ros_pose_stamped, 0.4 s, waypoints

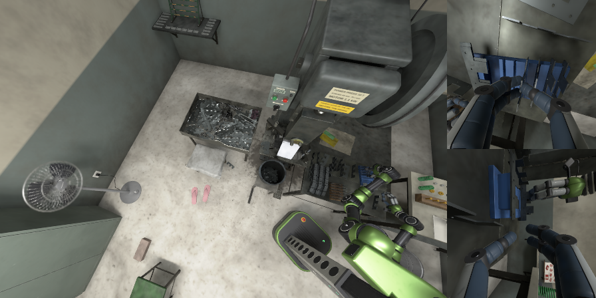R 681 10 771, 55 80 -23, 10 21 97, 16, tips 0 -17 145, 12 16 146, -12 16 147. L 731 187 777, -1 -21 -98, 77 62 -14, 0, tips 0 6 144, 12 -6 146, -12 -6 146. Base. Camera -281 757 2167, 15 31 -94, 76 -64 -9
right_pose: {position: {x: 0.6814, y: 0.0101, z: 0.7711}, orientation: {x: 0.220, y: 0.753, z: 0.589, w: 0.195}}
right_gripper: {position: 0.0157}
right_thumb: {thumb_x: 0.0000, thumb_y: -0.0170, thumb_z: 0.1455}
right_index: {index_x: 0.0115, index_y: 0.0157, index_z: 0.1462}
right_middle: {middle_x: -0.0115, middle_y: 0.0159, middle_z: 0.1465}
left_pose: {position: {x: 0.7315, y: 0.1870, z: 0.7767}, orientation: {x: 0.425, y: 0.899, z: -0.097, w: 0.040}}
left_gripper: {position: 0.0000}
left_thumb: {thumb_x: 0.0000, thumb_y: 0.0059, thumb_z: 0.1437}
left_index: {index_x: 0.0115, index_y: -0.0060, index_z: 0.1456}
left_middle: {middle_x: -0.0115, middle_y: -0.0064, middle_z: 0.1460}
base: {forward: 0.0000, left: 0.0000, turn_left: 0.000}

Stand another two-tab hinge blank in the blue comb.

right_pose: {position: {x: 0.6825, y: 0.0062, z: 0.7481}, orientation: {x: 0.246, y: 0.765, z: 0.568, w: 0.179}}
right_gripper: {position: 0.0161}
right_thumb: {thumb_x: 0.0000, thumb_y: -0.0165, thumb_z: 0.1449}
right_middle: {middle_x: -0.0115, middle_y: 0.0166, middle_z: 0.1471}
left_pose: {position: {x: 0.7313, y: 0.1873, z: 0.7740}, orientation: {x: 0.424, y: 0.900, z: -0.091, w: 0.040}}
left_thumb: {thumb_x: 0.0000, thumb_y: -0.0101, thumb_z: 0.1357}
left_index: {index_x: 0.0115, index_y: 0.0090, index_z: 0.1386}
left_middle: {middle_x: -0.0115, middle_y: 0.0086, middle_z: 0.1380}
base: {forward: 0.0001, left: 0.0000, turn_left: 0.000}
